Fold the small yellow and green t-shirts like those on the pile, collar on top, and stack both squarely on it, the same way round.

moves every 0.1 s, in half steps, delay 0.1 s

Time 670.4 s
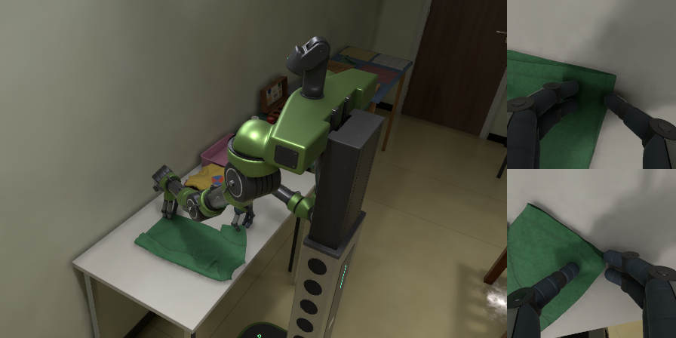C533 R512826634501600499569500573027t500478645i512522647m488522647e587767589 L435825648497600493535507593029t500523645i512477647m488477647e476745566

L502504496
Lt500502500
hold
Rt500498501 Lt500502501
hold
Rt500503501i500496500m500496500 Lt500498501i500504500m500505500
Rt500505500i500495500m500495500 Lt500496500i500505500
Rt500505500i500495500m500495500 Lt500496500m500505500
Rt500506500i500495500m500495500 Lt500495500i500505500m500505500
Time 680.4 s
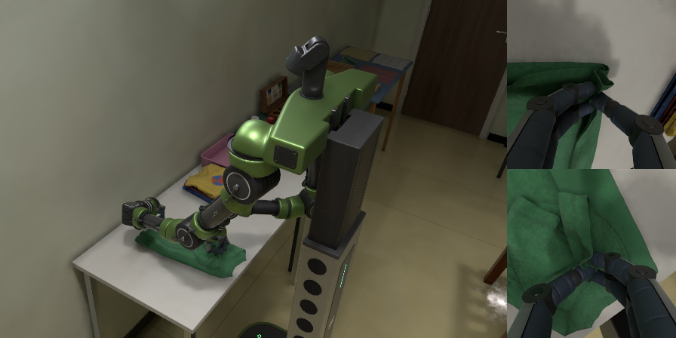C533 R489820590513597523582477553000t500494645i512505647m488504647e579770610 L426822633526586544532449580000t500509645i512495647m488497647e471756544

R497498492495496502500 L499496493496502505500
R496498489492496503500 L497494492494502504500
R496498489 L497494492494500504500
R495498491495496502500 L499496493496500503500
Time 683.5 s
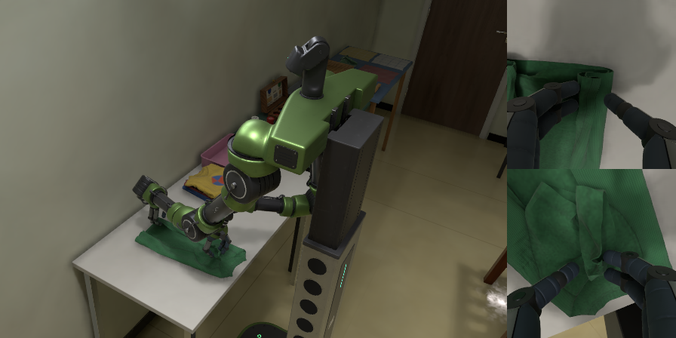C533 R487820587503600505578495562027t500477645i512522647m488521647e584770610 L425821634504600507541492591028t500523645i512478646m488478646e474754551

hold
hold
R497498496499500502500 L500500496
R494498495497500501500 L499500493497500501500
R488500492496498503500 L494502489495500502500
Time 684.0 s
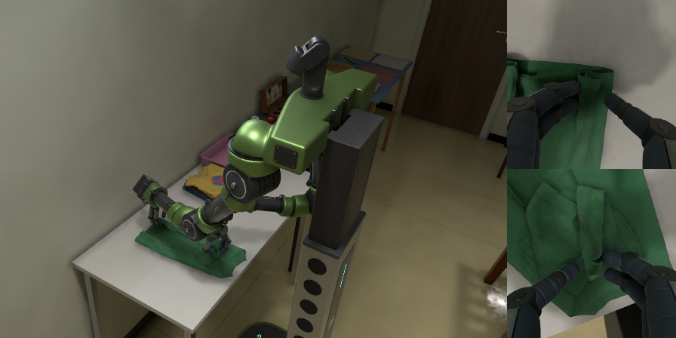C533 R487820587502600504578495562027t500477645i512522647m488521647e584770610 L425821634503600506541493591028t500523645i512478646m488478646e475754551

R485500491496498503500 L492502485493500506500
R482500487496498503500 L489504482491500505500
R478500485495498502500 L488504479491500505500
R477500483494498504500 L489502477491500505500
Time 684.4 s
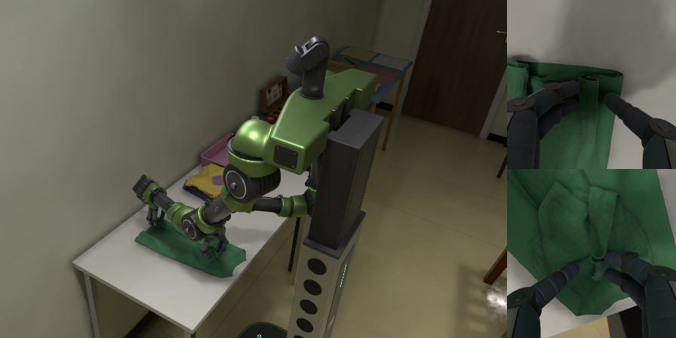C533 R484820586501600502577498563027t500477645i512522647m488521647e582770610 L424822631501600502541498591028t500523645i512478646m488478646e474754551

R478500481 L488502474
R479502479496500505500 L489500475496500505500
R480500477496500503500 L489500475496500503500
R481500475495500502500 L489500475496500503500
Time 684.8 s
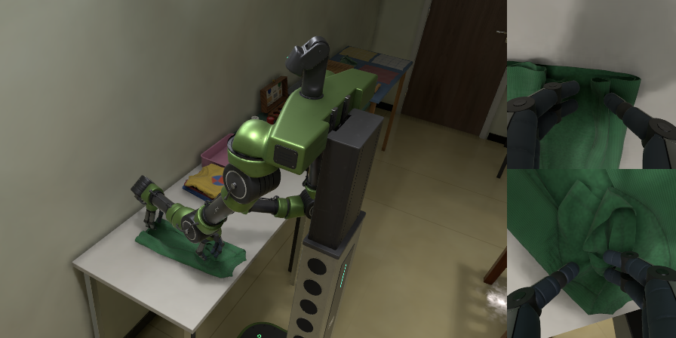C533 R480820583499600499577501564027t500477645i512522647m488521647e579770609 L421822627499600498541502591028t500523645i512478646m488478646e474754550

R482500476495500502500 L488500474496500503500
R482502476496500503500 L488500474
R482500476496500503500 L489498477497500501500
R484500477 L490498478
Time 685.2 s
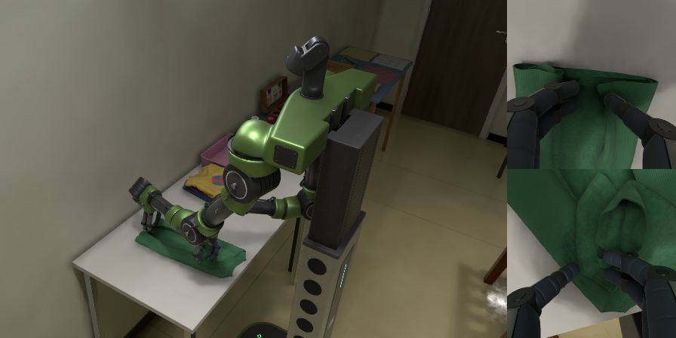C533 R477820579498600497577503564027t500477645i512522647m488521647e576771609 L419822623498600497541504591028t500523645i512478646m488478646e474755549

R488500479497500501500i500499500 L493498481
R491500482 L494498484
R493498486499500502500 L497498488
hold
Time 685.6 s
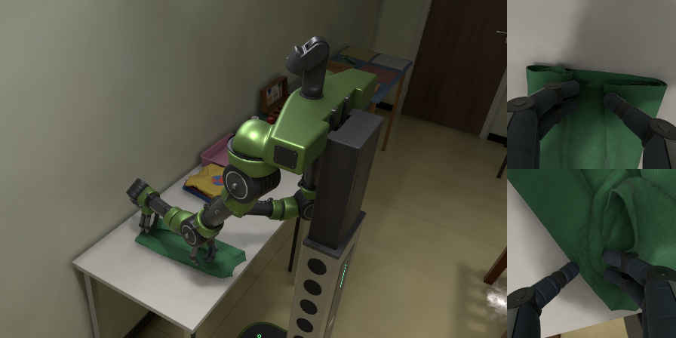C533 R474820575498600496577505564026t500477645i512521647m488521647e573771609 L418822620498600496541505591028t500523645i512478646m488478646e474756547

hold
hold
hold
R502490501t500498500i500503500m500502500 L501488498t500502500i500498500m500499500
R506478501 L500476496502500501500
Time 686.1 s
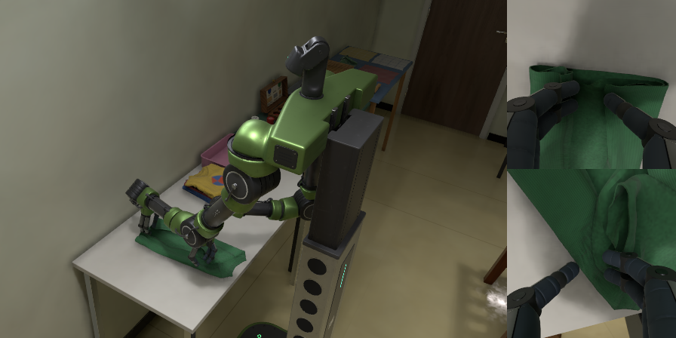C533 R474820575497600495577505564026t500477645i512521647m488521647e573771609 L417822619498600496541505591028t500523645i512478646m488478646e474756547

R513462506 L499458488503498499500
R524452511 L501446478505496498500
R538456527503502499500 L512446459505492498500
R552466540504504497500 L526456439504488497500
